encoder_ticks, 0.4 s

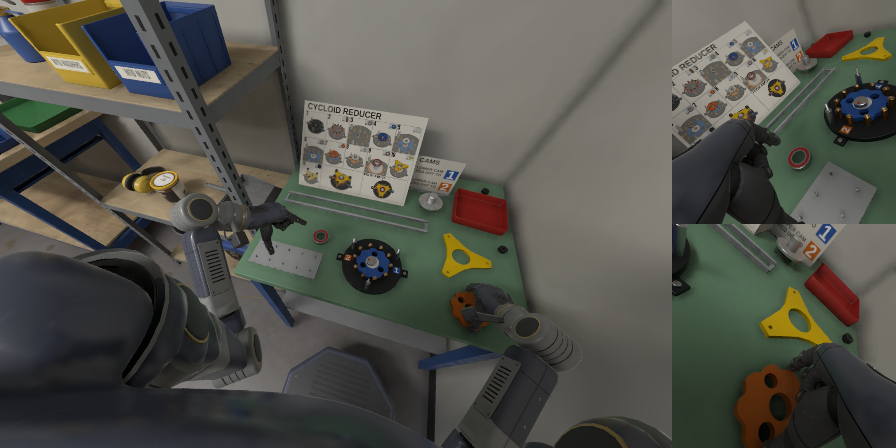R joints 29 -13 -2 117 17 -72 -28, 372 -284 12, 0 0 -100, 100 1 0, 65, tips 15 -9 124, 15 100 125, 6 43 74, -10 40 65, -21 39 59. L joints 48 9 -13 118 50 -104 -38, 387 239 127, 4 -26 -97, -86 48 -17, 72, tips 15 13 123, 15 -105 124, 6 -43 74, -10 -40 66, -21 -39 60. Torso joints 631. Base. Head 16 54. Camera 102 21 643, 57 16 -81, 28 -96 0
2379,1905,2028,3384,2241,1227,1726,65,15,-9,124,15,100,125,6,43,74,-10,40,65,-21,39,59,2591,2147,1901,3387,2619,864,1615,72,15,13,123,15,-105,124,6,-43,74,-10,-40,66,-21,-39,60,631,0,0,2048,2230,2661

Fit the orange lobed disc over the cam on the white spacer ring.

2377,1913,2026,3399,2234,1203,1738,49,15,17,127,16,73,127,6,43,68,-10,40,60,-20,39,55,2592,2147,1901,3387,2619,864,1615,72,15,13,123,15,-106,124,6,-43,74,-10,-40,66,-21,-39,59,631,0,0,2048,2230,2661
